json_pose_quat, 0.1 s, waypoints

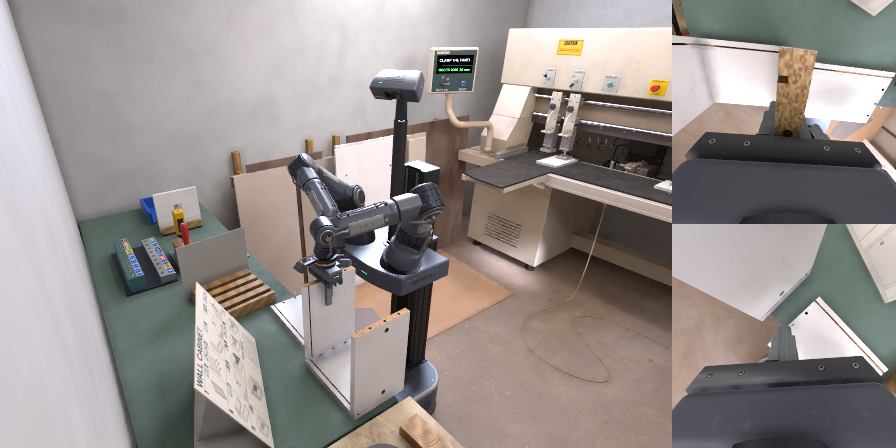R 438 229 153, 31 39 -87, 78 -63 0, 0. L 520 312 222, 0 1 -100, 2 -100 -1, 18. Base. Camera 1050 1160 946, -50 -75 -43, -83 56 -1
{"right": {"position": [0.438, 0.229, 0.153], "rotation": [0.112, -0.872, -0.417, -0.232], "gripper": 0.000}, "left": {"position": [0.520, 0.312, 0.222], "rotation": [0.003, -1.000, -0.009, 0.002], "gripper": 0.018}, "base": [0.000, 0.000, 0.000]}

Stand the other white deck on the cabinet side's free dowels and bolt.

{"right": {"rotation": [0.109, -0.874, -0.412, -0.234]}, "left": {"position": [0.518, 0.312, 0.219], "rotation": [0.001, -1.000, -0.007, 0.006], "gripper": 0.000}, "base": [0.000, -0.001, 0.000]}
